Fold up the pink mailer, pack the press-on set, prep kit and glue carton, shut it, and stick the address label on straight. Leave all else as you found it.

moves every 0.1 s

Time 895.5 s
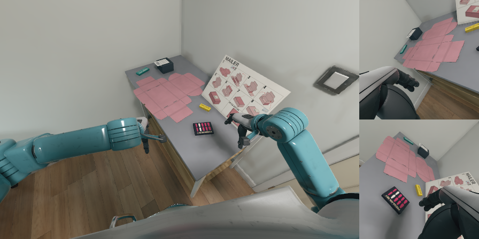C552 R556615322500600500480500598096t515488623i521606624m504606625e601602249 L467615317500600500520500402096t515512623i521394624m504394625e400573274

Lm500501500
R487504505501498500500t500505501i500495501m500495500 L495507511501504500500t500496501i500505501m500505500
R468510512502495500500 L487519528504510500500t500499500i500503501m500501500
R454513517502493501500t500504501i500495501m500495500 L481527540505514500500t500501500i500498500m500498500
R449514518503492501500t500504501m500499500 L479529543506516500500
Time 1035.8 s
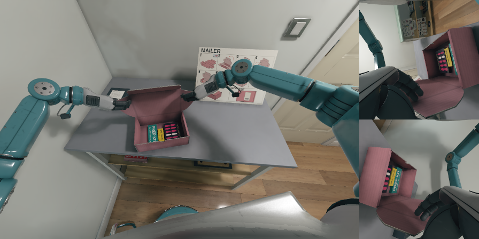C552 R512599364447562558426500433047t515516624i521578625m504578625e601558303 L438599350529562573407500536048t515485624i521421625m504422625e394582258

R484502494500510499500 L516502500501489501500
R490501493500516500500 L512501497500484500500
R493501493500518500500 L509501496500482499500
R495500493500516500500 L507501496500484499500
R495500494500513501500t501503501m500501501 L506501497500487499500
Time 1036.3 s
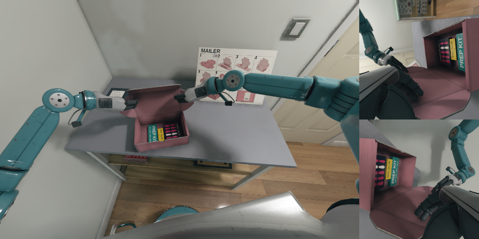C552 R506599362464562570411502453050t514513624i521578625m504578625e602551304 L444599350509561579401499511051t514488624i521421625m504422625e393586254

R495501495500512501500t501504501 L506501498500488499500t501496500
R494501494499513501500t502505501e500515497 L507501497500487500500
R494501494499515500500t502507500i500497500m500499500e499537493 L508501496500484500500t502495501m499499501
R495501495500518500500t502512499i500494500m500496499e495541492 L509501496500482500500t502495500i500502500m500500501
R495501495501520500500t502517498i500491499m500494499e490536495 L509501497500481499500t502491500i500505500m500501500
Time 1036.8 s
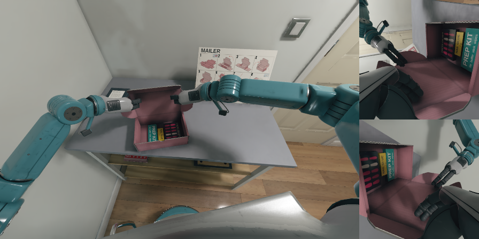C552 R504599359482562577403501477046t514515625i521575625m504577625e601559303 L446599348488561578401499485050t514487624i521422625m504423625e396590250

R493501495501521501500t502511498i500495499m500497499 L510501497500480499500t502488498i500507499m500503499
R491501495500522501500t501495500i500506500m500503500 L512501497500480500500t501491499i500504499m500502499
R487500494500521500500t501490501 L515501499500480500500t500502500i500496500m500498500
R482500493500521500500t501490501m500504501 L520501500500480500500t500506501
R484500494501517500500t501500500i500496500m500497501 L519501499500484500500t500502501i500503501m500504501
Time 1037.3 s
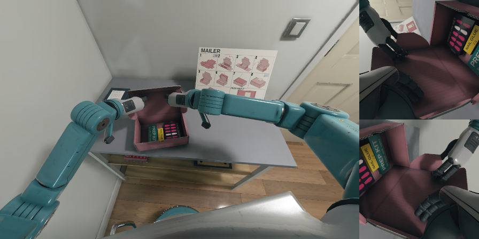C552 R499599355510562578401500513048t514513624i521577625m504576624e589572304 L452599347462561570412500452046t514484624i521424625m504424625e411600252

R493501495501507500500t501502500i500496500 L509501498501493500500t501500501i500504501m500504501
R501501497501499500500i500496500m500496500 L500501497501501500500i500504500m500504500
R504501498501495499500i500501500m499500500 L497501496500505501500t501495500m500500499
R505502498500495499500t501508500i500498500m500499500 L497501496500506501500t501489498i500504499m500501499
R505501499500495500500t501514498i500494499m500498499 L497501497501506501500t502484497i500507498m500503499
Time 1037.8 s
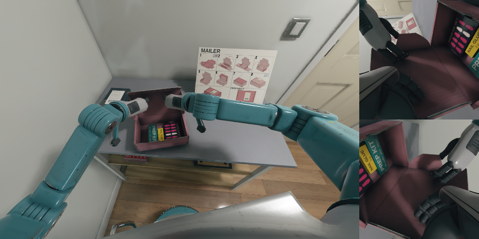C552 R498599354511560579401500514043t515515624i521573625m504572625e588574303 L454600345461560570413500451039t515482624i521429625m504428625e412601251

R505501499501494500500t501512498i500494499 L497501497501506500500t501488498i500505499m500502500
R504501498501494500500t501512498i500494499m500497499 L497501497501506500500t501489498i500504499m500502499
R504501498501494500500 L497501497500506500500m500501500
R503500499501494500500t501511498i500494499m500495499 L497500497500506500500t501490498i500506499m500505499
R504500499501494500500t501511498i500494499m500494500 L497500497501506500500t501490498m500505500
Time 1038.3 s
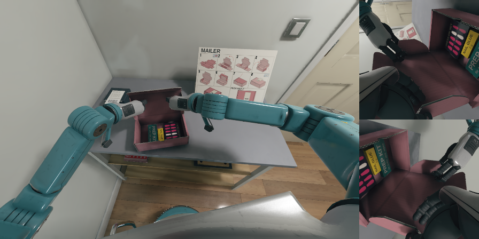C552 R500600353502559581400500503024t515527623i521564624m504568624e594572302 L452600344469559574408501461022t515471623i521437623m504432624e406599248

R504500499500494500500i500495499m500495500 L497500498501506500500i500505500m500505500
R503500499500494500500t501505499i500498500 L498500498501506501500t501495499i500502500
R503500499501494500500t501506499i500498500m500498500 L497500498501506501500t501494499i500502500m500502500
R504500500501495500500 L497500498501505500500
R504500500501495500500t501508498i500496499m500496499 L496500498500505500500t501492498i500504499m500504499
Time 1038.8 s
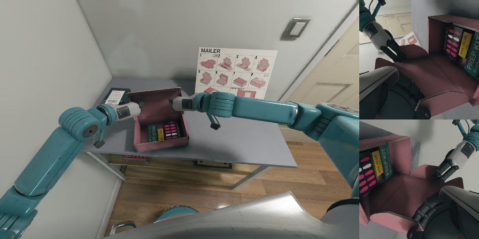C552 R502600352493558581400500492012t516533622i521559623m504562624e599569300 L451600343477557579404501471011t516466622i521442623m504437624e400596246

R503500500501495500500t501508498i500496499m500496499 L497500499500505500500t501492498i500504499
R503500500501495500500i500496500m500496500 L497500499501505500500i500504499m500504499
R503500500t500507498i500497500m500497500 L497500499501503500500t500494498i500503500m500503500
R501500499500498500500i500497500m500497500
R500500499t500506499i500497500m500497500 Lt500494499i500502500m500502501
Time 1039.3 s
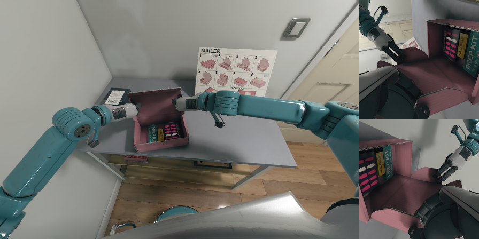C552 R503600353488557581401500486002t516538621i521554623m504557623e602566299 L449600342482557580403501478002t516461621i521446623m504442623e396593245

Li500503499m500502500
Rt501508498i500496499m500497500 Lt500493498i500504499m500503500
Ri500495499 Lt501492498i500505499
R500503497501500500500t501509497m500497499 L501503497501501501500m500502500
R502508490503500500500m500497499 L503508490503501501500t501491498m500502500
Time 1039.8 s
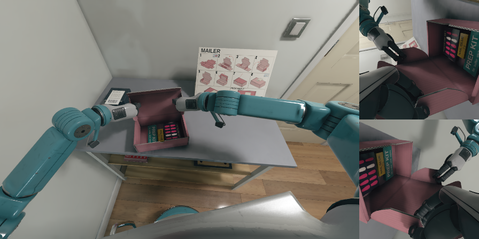C552 R503600352487557581401500485000t516539622i521553624m504554624e602567299 L449600342482556581403501478000t516461622i521447623m504445624e396593244

R503513484505500500500t501510497i499495498 L503513484505500501500t501490497i499506499
R504516482506501501500 L503516482506500501500i499506498m500502499
R503517483507501501500 L503518483507500502500t502490496i500507497m500503499
R503520484509500501500t503510497 L503520484508500502500t503489496
R503522484510500501500i500494498 L503522485510500503500m500502500
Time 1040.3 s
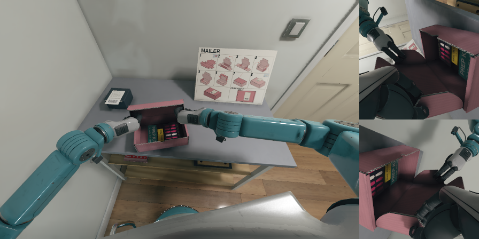C551 R505606343486545588401500485000t514539622i520552624m504554624e605576291 L451606333481545587402501478000t515461623i521447624m504447623e396598231

R504523485512500502500t503511497 L503524485512500503500
R503524485513501502500e501527470 L503524485512500503500
R503526486512501502500e498527469 L502525486512499503500
R502522490509500501500t503511496i499492497m500496500 L502521490509499502500
R502513495505500500500 L502513494505500501500
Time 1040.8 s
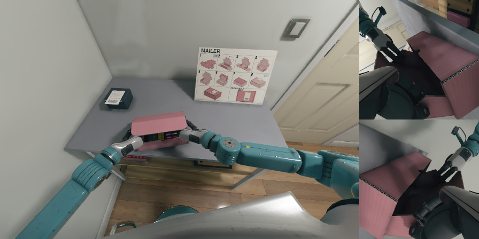C552 R506616336485526595401500485000t515540623i521553624m504554624e605589276 L452617326479526594402500478000t515461623i521448624m504446624e403604215

R501505499
hold
Lt503488496i499508498
Rt503510497i500493498m500497499
Rt501504499i500497499m500499500
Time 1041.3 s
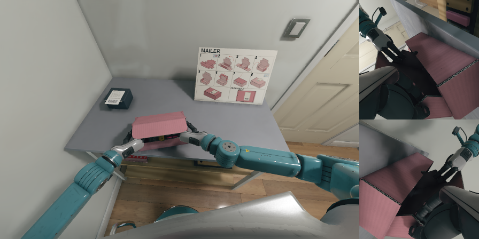C552 R506618336486524596401500485000t515539623i521553625m504553625e605590275 L453618326479524595402501478000t516461623i521448625m504446624e403604214

Rt500499500i500501500m500501500
Rt500499500
Rt500498500i500502500m500502500
Rt500498500i500502500m500503500
Rt500495500i500506500m500506500
Rt500493500i500509500m500509500 Lt504487496i499508496m500501500
Rt500494501
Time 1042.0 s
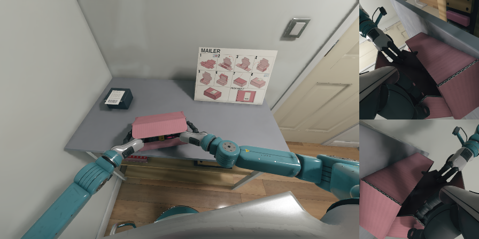C552 R506618336486525596401500485012t515533623i521560625m504561625e605590275 L453618326479524595402501478000t516461623i521448625m504446624e403604214

Ri500505501
Rt501498501
hold
R500500498
R502500486
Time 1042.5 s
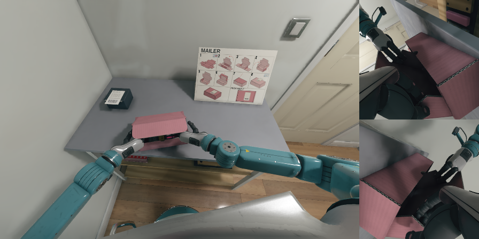C552 R506618335486525596401500485021t515529625i521565626m504565625e605590274 L453618326479524595402501478000t516460623i521448624m504446625e403604214

R506500473499501500500
R513498475495504502500i500501500
R520496486491507504500
R524496498488510506500
R525495505486511506500 Lt505488495i499509496
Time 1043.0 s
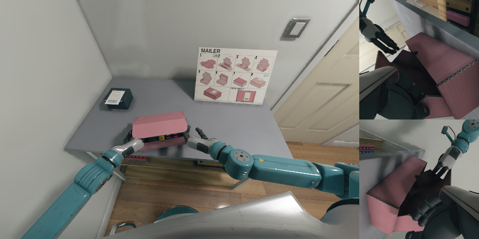C552 R516617327494537593400493497021t515529625i521566626m504565625e611588268 L453618326479524595402501478000t516460623i521448624m504446625e403604214

R524494509486512506500
R523493510486512506500t500498500i500501500m500502500
R516493510486511506500t500493500i500507500m500507500
R509491510485511506500t500487500i500512500m500513500
R502489511485511505500t500484500i500516500m500516500
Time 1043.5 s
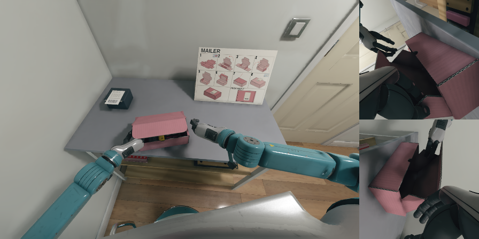C552 R525613332507561579403485521040t515520625i521575626m504575625e615582271 L453618326479524595402501478000t516460623i521448624m504446625e403604214

R499489510485511505500t500485500i500514500m500514500
R498488510485511505500
R498488510485510505500
R497488510485510505500
R498489510485511506500e488496520
